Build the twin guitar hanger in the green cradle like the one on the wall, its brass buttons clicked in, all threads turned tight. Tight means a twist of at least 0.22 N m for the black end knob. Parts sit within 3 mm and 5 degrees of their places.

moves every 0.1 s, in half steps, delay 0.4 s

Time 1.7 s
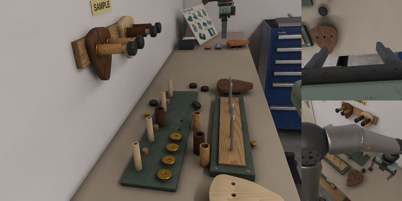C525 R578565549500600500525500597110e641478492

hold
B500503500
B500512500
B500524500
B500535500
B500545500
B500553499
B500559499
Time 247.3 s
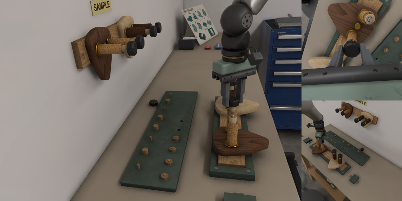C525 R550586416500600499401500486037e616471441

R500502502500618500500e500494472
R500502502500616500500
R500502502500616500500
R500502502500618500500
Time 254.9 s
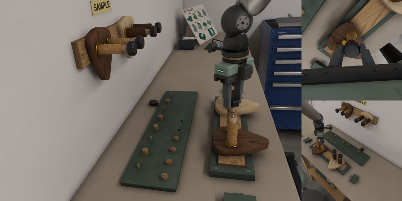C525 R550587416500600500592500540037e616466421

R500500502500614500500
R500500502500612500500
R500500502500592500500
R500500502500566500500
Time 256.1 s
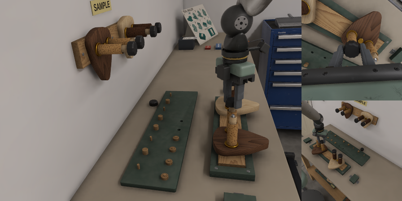C525 R550587416500600500537500407037e616466416

R500500500500388500500
R500500500500386500500
R500500500500386500500
R500500500500388500500
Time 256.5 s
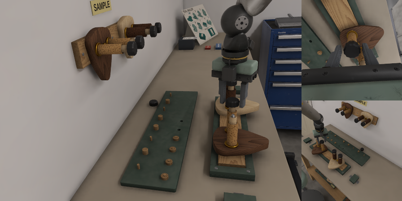C525 R550587416500600500585500447047e616466418

R500500500500388500500
R500500500500388500500e498502520
R500500500500388498500
R500500500500388498500
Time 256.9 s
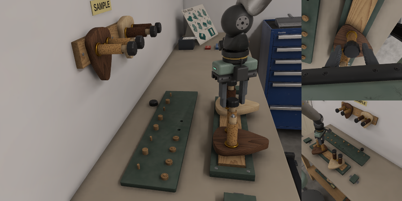C525 R550587416500600500595500531047e616466420

R500500498500388500500
R500500500500388500500
R500500500500392500500
R498500500500412500500e502506524
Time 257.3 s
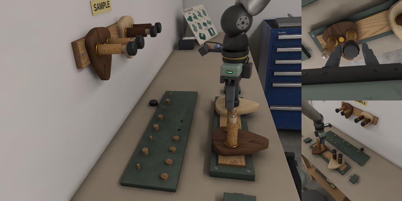C525 R550587416500600500528500596047e616467424

R500500500500438500483
R500500502500486500500
R500500500500534500500
R500500502500574500500
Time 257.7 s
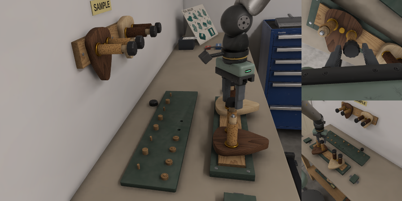C525 R550587416500600500452500588047e616468428

R500500502500598500500
R498500502500610500492
R498500502500612500500
R498500502500610500500
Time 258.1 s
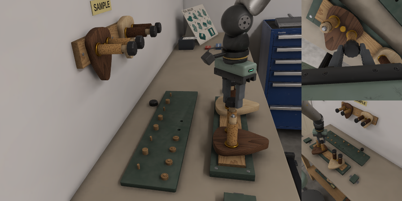C525 R550587416500600500467500595037e616468427

R498500502500612500500
R498500502500612500500
R500500502500610500500
R500500502500612502500
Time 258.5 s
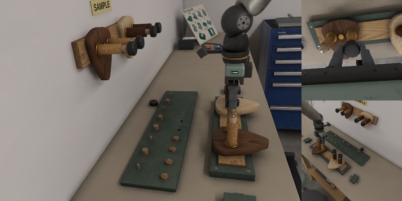C525 R550587416500600500547500588037e616467423

R500500502502614500500
R500500502500616500500e498500496
R500502502500610500500
R500500500500592500500
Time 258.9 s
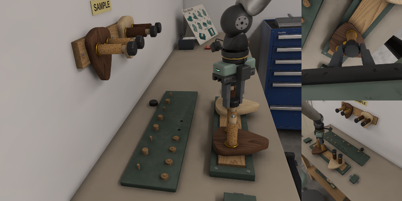C525 R550587416500600500593500537037e616467420

R498500500500570500500
R500500502500540500500
hold
hold
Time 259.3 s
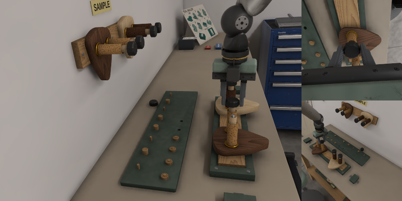C525 R550587416500600500591500458038e616466419

R498500500500530500500
R498500500500552500500
R498500500500540500500
hold
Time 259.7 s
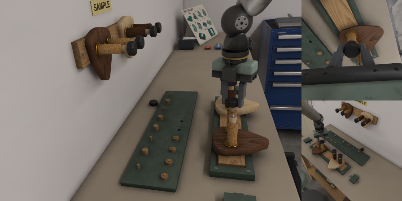C525 R550587416500600500578500438037e616466418

hold
R498500500500502500513
hold
hold
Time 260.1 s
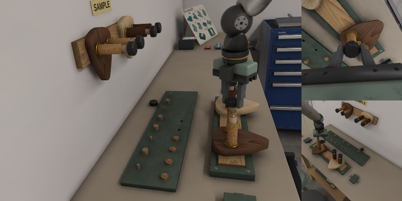C525 R550587416500600500561500421037e616466417

hold
hold
hold
R500478500
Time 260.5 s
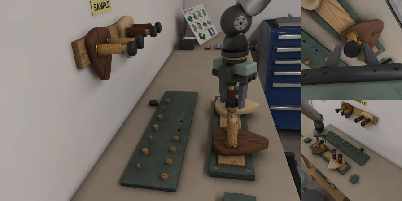C525 R550587416500600500560500420050e615466417

R498458504500496500500
R488462524498472502500
R471480550494446502500
R457496571494430504500
R449506583496420508500
R447516587498418510500
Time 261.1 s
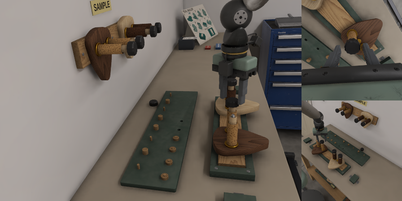C525 R549581417500600500564500423050e619465416

R445526589502422512500e459526567
R445534587504424516500e463532573
R445536585506426516500e467536574
R445538583508426516500
